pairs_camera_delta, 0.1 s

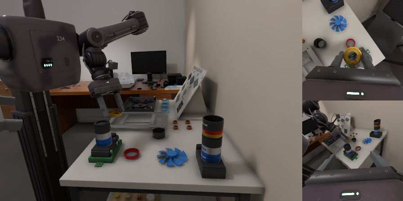R -306 24 369, 67 13 74, 65 39 -66, 110. L -137 40 627, 36 93 -7, -70 22 -68, 57. Base. Camera 1166, -4 -96 -27

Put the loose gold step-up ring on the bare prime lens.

R: position x=+0 y=+0 z=+0 rotation rx=-0.1 ry=+0.0 rz=+0.0 | L: position x=-19 y=+4 z=-2 rotation rx=+0.1 ry=+0.7 rz=+0.2 grip=-5 | base forward=+0 left=+0 turn_left=+0.0
